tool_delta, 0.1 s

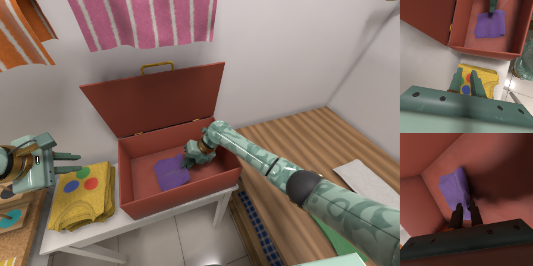R -54 592 348, -56 82 -12, 80 58 15, 17. L -337 395 237, 19 84 51, 29 45 -85, 20. Base. Head -9 49. Camera 640, 0 75 66, 100 0 0

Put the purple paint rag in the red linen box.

R501498485499500500500 L500500500
